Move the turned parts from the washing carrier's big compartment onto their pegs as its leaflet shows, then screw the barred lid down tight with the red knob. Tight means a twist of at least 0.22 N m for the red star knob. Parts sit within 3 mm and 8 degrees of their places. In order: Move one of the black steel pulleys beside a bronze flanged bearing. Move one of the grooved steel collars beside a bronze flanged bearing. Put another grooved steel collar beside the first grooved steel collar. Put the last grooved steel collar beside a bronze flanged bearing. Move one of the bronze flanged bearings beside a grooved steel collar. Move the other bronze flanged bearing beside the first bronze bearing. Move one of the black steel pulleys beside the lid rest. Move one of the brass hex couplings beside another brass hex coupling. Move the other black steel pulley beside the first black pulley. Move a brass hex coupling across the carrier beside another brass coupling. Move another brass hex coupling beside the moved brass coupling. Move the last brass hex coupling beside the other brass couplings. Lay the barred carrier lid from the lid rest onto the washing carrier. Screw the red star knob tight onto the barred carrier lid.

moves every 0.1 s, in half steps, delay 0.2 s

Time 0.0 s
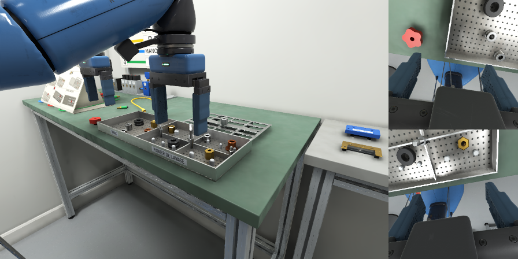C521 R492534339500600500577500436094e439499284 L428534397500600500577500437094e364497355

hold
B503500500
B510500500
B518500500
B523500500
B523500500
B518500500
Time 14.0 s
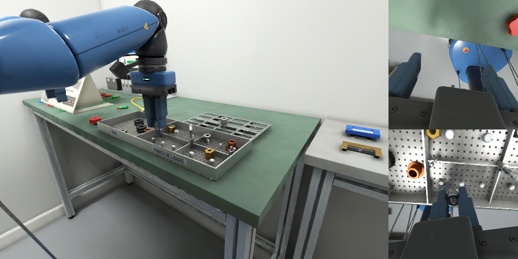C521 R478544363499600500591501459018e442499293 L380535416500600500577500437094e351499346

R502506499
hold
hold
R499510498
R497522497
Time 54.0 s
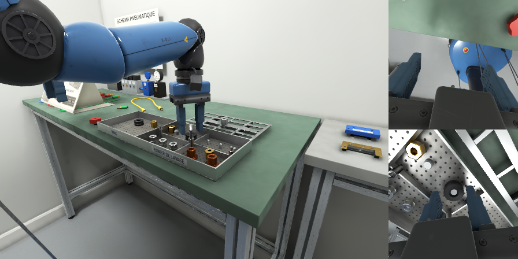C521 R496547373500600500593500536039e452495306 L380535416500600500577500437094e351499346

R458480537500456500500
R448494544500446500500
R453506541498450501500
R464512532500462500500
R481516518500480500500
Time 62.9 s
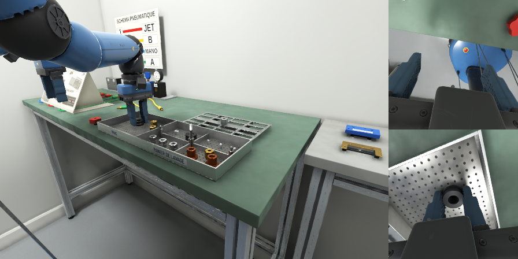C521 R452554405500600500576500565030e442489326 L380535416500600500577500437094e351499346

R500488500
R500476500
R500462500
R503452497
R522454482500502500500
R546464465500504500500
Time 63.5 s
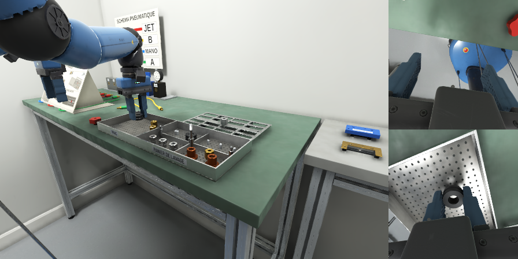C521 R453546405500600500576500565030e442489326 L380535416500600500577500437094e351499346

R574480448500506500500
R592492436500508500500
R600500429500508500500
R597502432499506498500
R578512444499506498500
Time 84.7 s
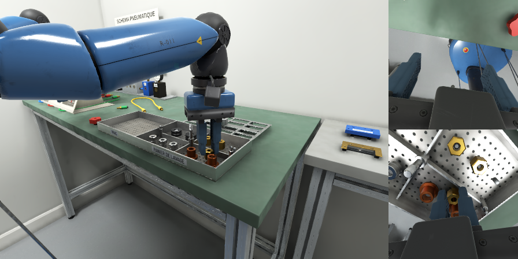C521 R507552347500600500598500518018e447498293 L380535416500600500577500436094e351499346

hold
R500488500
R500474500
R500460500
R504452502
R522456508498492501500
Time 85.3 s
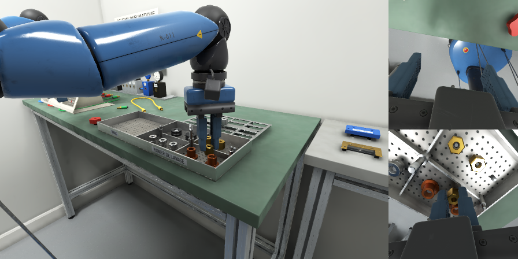C521 R507547347500600500598500518018e448498294 L380535416500600500577500437094e351499346

R541466516498484501500
R560484523500480500500
R567504526500478500500
R549518519500484500500
R523522510502492499500
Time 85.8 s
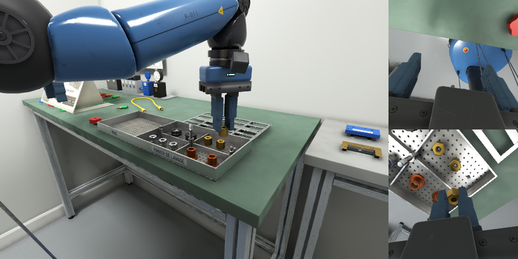C521 R519540351499600500595501532018e458495302 L380535416500600500577500437094e351499346

R504516502
hold
hold
hold
R503510500498498501500
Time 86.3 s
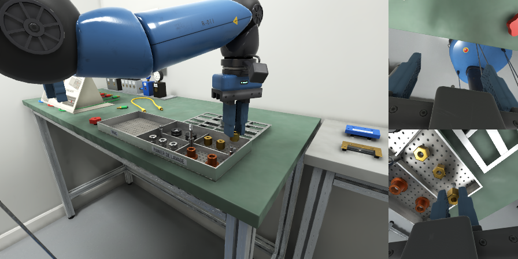C521 R522544353500600500593500536018e460495303 L380535416500600500577500436094e351499346

R503522500
R501526502
R500524500
R499520498
R499516498
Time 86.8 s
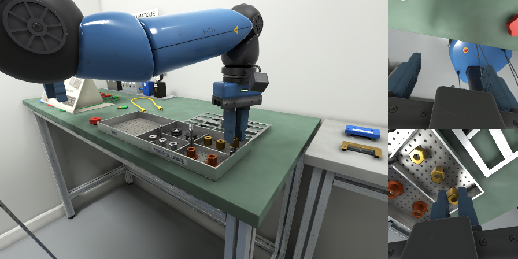C521 R522549353499600499593501536018e460494303 L381535416500600500577500437094e351499346

R500510500
R500506500
hold
hold
hold
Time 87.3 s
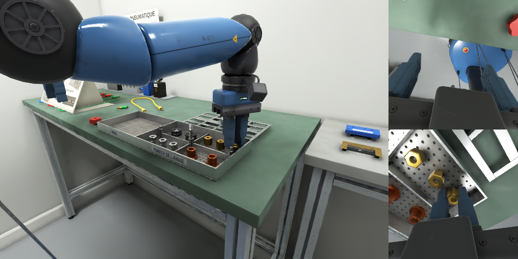C521 R522552353499600500593501536018e460495303 L380535416500600500577500437094e351499346

R500500500500500500510
R500500500500500500506
hold
hold
hold
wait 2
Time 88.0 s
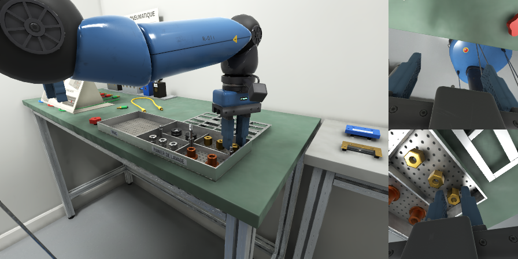C521 R522552353499600500593501536024e460495303 L380535416500600500577500437094e351499346

hold
R500492500 L512500498500492500460
R500482500 L527500496500480500460
R500472500 L551500490500462500460
R500466503500502500513 L572500488500446500500
R501466520500508500500 L588502485502436499466
R501470543500518500500 L595508484500430497500
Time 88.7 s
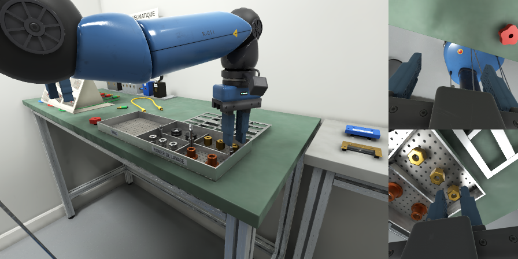C521 R522547353500600500593500536024e460494303 L389535415499600500589501455078e352499349

R502480573500530500500 L590530487499436498500
R502492598500542500500 L574548489499448498500
R502496614500548500500 L543550493500468497500
R502498614500548500500 L516540497500486497500
R501502602500544500500 L502522499
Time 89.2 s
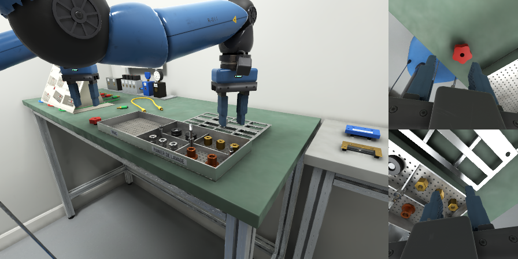C521 R523542371500600499600500510037e468488317 L411543411499600500600501508052e356499355

R500506585502538499500 L500506500
R500510557502526499500
R501514530502514499500
R502510512
hold
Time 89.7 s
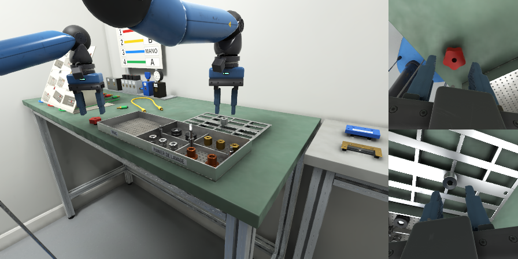C521 R523544394500600499597500476037e474477332 L412547411500600500599500512052e356499355

R500500500
hold
L499500498500502500500
R497504503 L502504499500514500500
R495508504 L503508500500524500500
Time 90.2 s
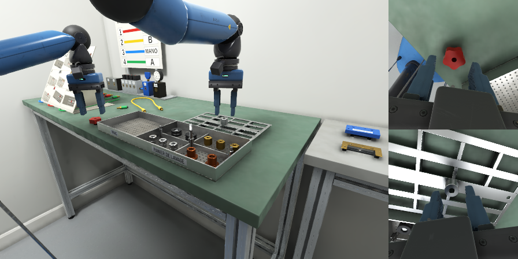C521 R523545395500600500597500475037e474477332 L412547411500600500599500511052e356499355

R497512503 L503512500500518500500
R499514498 L500516500
R499518498501500502500 L500520500
R499522498 L500522500
R500520500500500500500 L500520500
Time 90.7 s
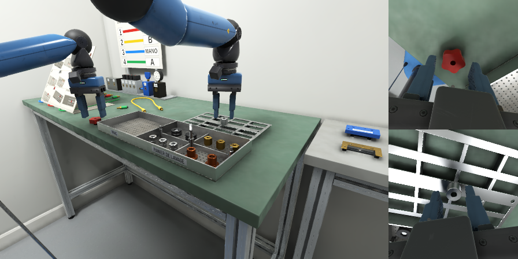C521 R522548395500600500597500475037e474476333 L412551411500600500600500499052e356499355

R500514500 L499514498
L499506498
R500500500 L500502500
L500500500
R500500500500500500463 L500498500500500500460
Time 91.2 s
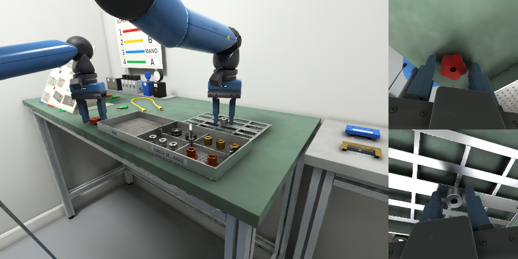C521 R522552395500600500597500475037e475475333 L412554411500600500600500499052e356499354

L500500500500500500460
L500500500500500500460
hold
L500498500500500500460
L500500500500500500490
L500500500500500500490
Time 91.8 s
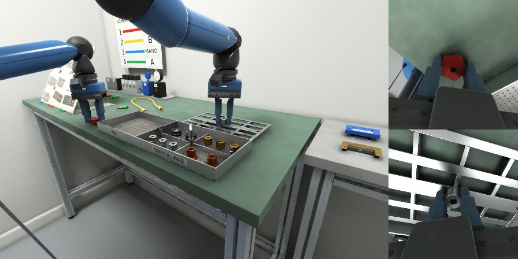C521 R522552395500600500597500475023e475475333 L412554411500600500600500499036e356499355

L499498498500500500490
hold
L500500500
L500500500
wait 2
R499490498 L500486500
R499480498 L500472500
R501466502 L500458500
R500456500 L499448498500498500500
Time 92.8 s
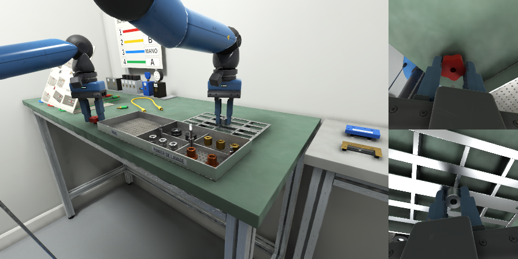C521 R522550395500600500597500475023e474476333 L413551411500600500600500499036e356499355

R492444491 L503448495500484500500
R485440479 L511456491498470501500
R473448463 L514470489498458501500
R462462446 L517482486500448500500
R453476435 L521490485500442500500
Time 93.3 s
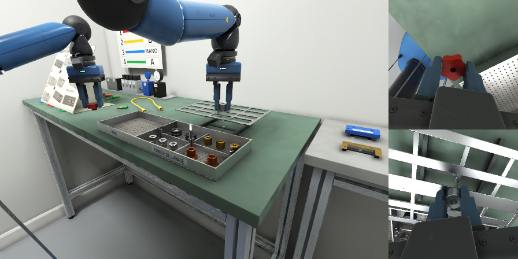C521 R519537391500600500597500475023e470482327 L415539410499600500598501520036e358499357

R451484429 L521494485499440498500
R447492425 L521496485499438498500
R447496425 L523498484500436500500
R445500426 L523500484500438500500
R449502431 L523500487502442499500
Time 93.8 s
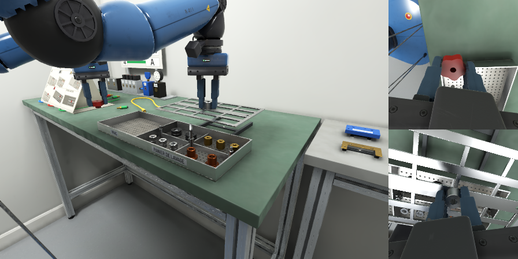C521 R506534372500600500597500475023e458493310 L421538406499600499571501571036e360499358

R463506448 L520500489502446499500
R478508469 L517502489499454498500
R489506486 L511504491499466498500
L506504495500478500500
hold
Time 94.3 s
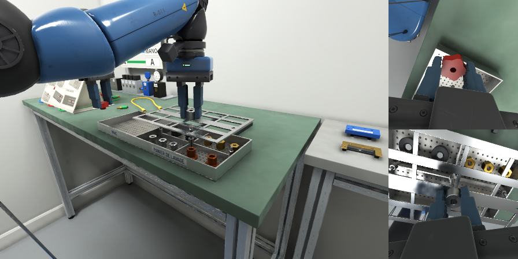C521 R497536360500600500597500475023e449497299 L426539403500600500532500595036e362499359

L500500500
hold
hold
hold
hold
R500498500
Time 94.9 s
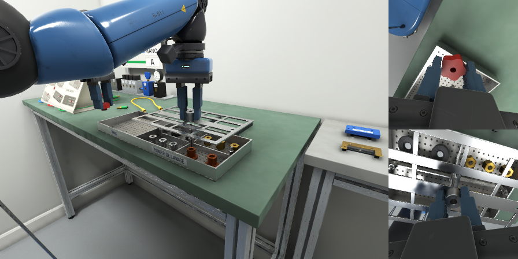C521 R497536360500600500597500475023e449497299 L426539403500600500528500596036e362499359

R500502500
R498504501
R497506500
R499506498
R500506500
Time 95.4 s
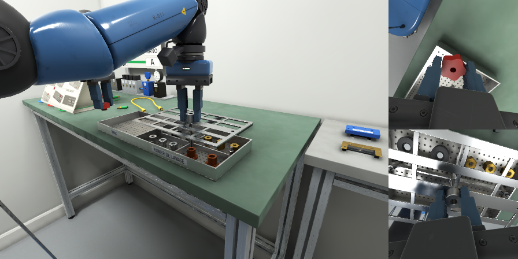C521 R497538360500600500597500475023e449497299 L426539403500600500528500596036e362499359

R500506500
R499508498
R499508498
R500506500
R500506500
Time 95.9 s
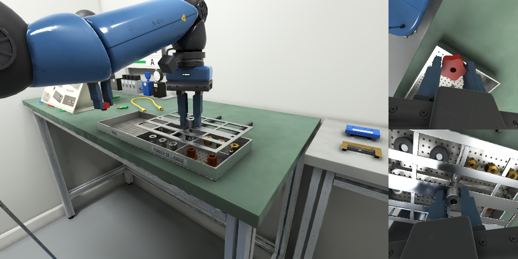C521 R497541360500600500597500475023e448498299 L426539403500600500528500596036e362499359

R499508498
R499508498
R500508500
R498506501
R497506500
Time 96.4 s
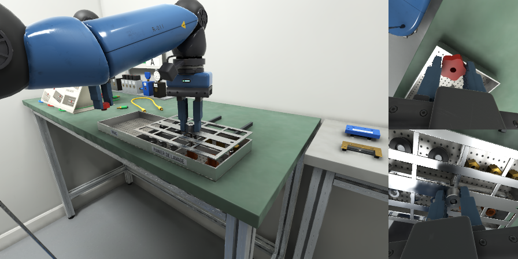C521 R497544360500600500597500475023e448498298 L426539403500600500528500596036e362499359

R499508498
R499508498
R500506500
R500504500
hold
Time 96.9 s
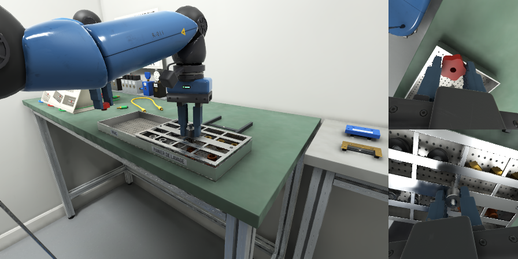C521 R497547360500600500597500475023e448498298 L426539403500600500528500596036e362499359

hold
R499500498500500500511
hold
hold
hold
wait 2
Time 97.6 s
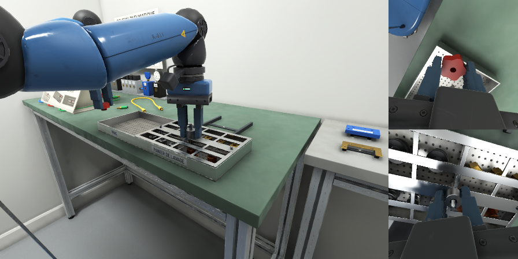C521 R497547360500600500597500475034e448498298 L426539403500600500528500596036e362499359

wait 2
R500486500
R500472500 L502498499
R501458502 L506488495
R503448497 L517476489500498500500
R520450486500504500500 L544474475
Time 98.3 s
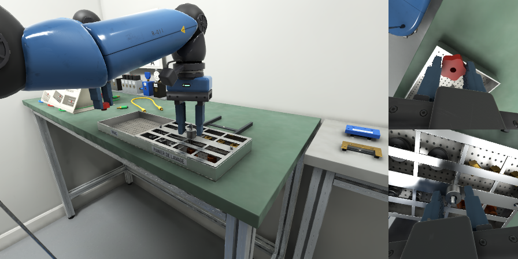C521 R497543360500600500597500475034e448498298 L427539402500600500528500596036e363499359

R543462470500510500500 L571478458
R570478453500514500500 L593486443
R589492441500518500500 L606494437499498498500
R594498434498520501500 L609498435
R596498435500520500500 L608500433499498498500
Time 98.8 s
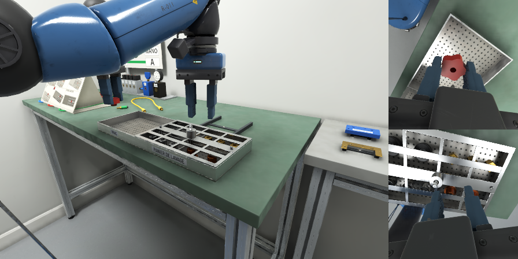C521 R508533352500600500594500467034e454497299 L444533392499600500527500596036e376496362

R595500433499520498500 L606500434
R595500433499520498500 L608498436499498498500
R596500435499520498500 L608498436
R596500435499520498500 L608498436
R587502440499518498500 L600500439499498498500
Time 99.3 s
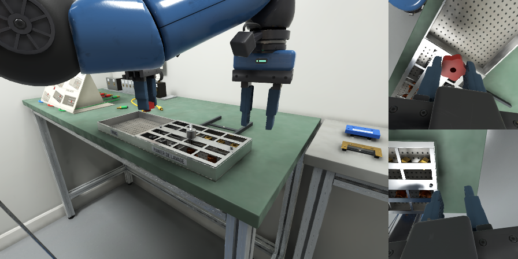C521 R535533334499600500586501450034e468493299 L474533374499600500525500597036e399487360

R573504451500514500500 L587502448
R549506468500510500500 L559506465
R526508481499506498500 L532510482
R509504492 L512508496
hold
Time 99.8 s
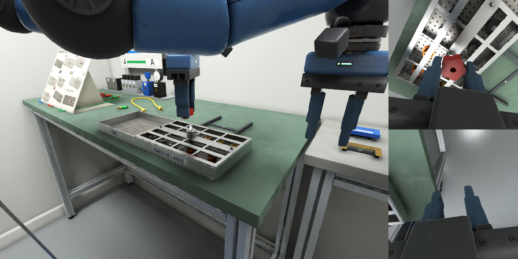C521 R554535321499600500579501438034e479488297 L496535360499600500524501597036e417475356

hold
hold
R500502500 L502506499
L502512499
L500514497
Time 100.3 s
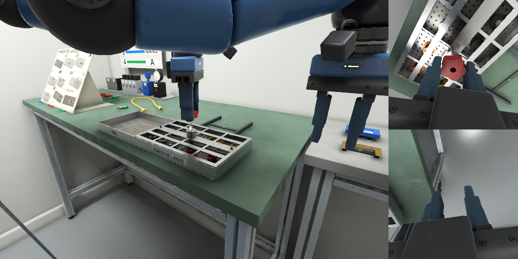C521 R555535320500600500579500438034e479488297 L497535360500600499524501597036e417474356

L500512500
L498512501
L498510501
L499508498
hold
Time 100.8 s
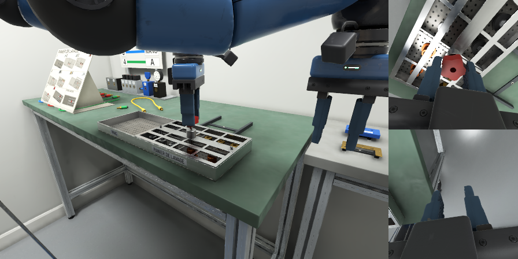C521 R555535320500600500579500438034e479488297 L497539360500600499524501597036e417474356

L497502500
hold
hold
L497502500501532502500
L497502500501568502500
L497502500500592500500
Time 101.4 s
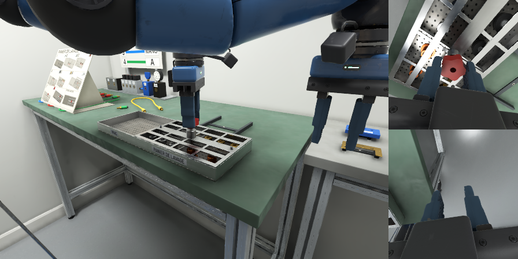C521 R555535320500600500579500438034e479488297 L497540360500600499527501596036e418474356

L498502501503604500500
L498502501503610500500
L498502501500612500500
L500502503500612500500
L500502503502612499500
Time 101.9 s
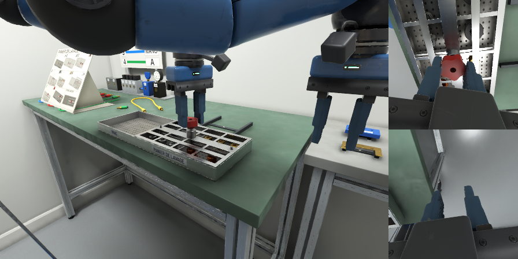C521 R555535320500600500579500438034e479488297 L497540360499600500593501537036e418473356

L501502502502612499500
L503502503502612499500
L503502503502612499500
L504502502502612499500
L504502502502612499500
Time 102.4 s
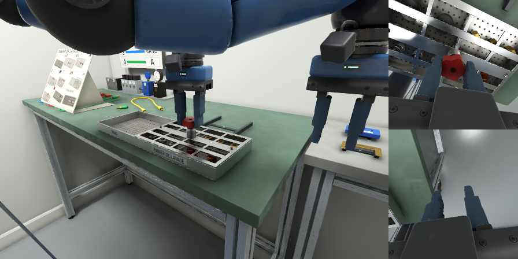C521 R555535320500600500579500438034e479488297 L496540360499600500578500437036e417474356

L504502502502612499500
L506502501502612499500
L504502499502612499500
L504502499502612499500
L504502499502612499500
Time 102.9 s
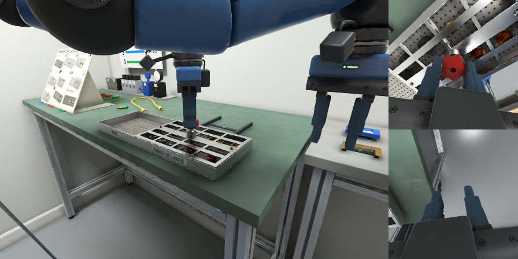C521 R555535321500600500579500438034e479488297 L496540360499600500484500401036e417474356

L505502496502612499500
L505502496502614499500
L505502496502614499500
L502502496502612499500
L502502496500612500500
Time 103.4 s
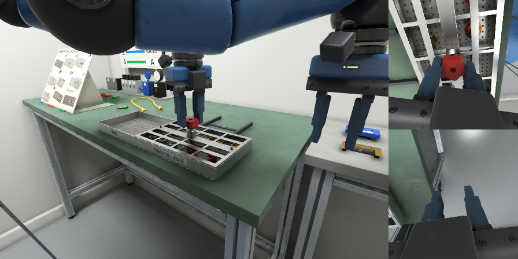C521 R555535321500600500579500438034e479488297 L497540361500600500406500466036e417474356

L502502496500612500500
L501502494500612500500
L499502496500610500500
L499502496500598500500
L499502496500580500500
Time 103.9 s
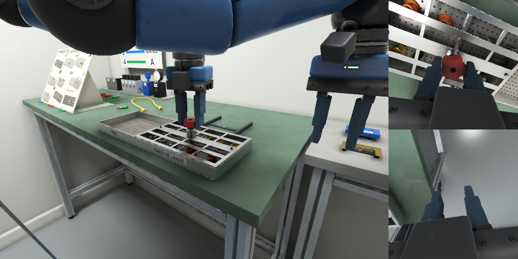C521 R555535321500600500579500438034e479488297 L497540360500600500423500564036e417474356

L497502497500548500500
L497502497500518500500
hold
hold
L500498500
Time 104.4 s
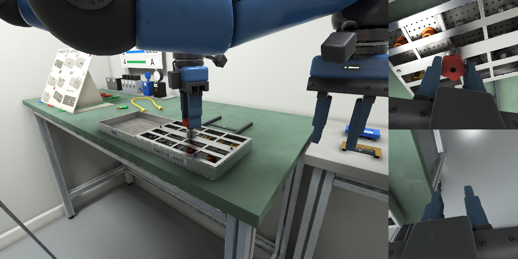C521 R555535321500600500579500438034e479488297 L497540360500600500462500593036e417474356

hold
hold
hold
L499500498500500500511
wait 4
L500498500
L500500500500488500500
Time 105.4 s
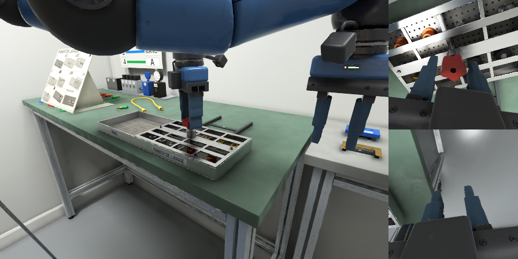C521 R555535320500600500579500438034e479488297 L497540360500600500462500593047e417474356

L498502501500458500500
L497504500500428500500
L499502498500406500500
L499500498500394500500
L500500500500390500500
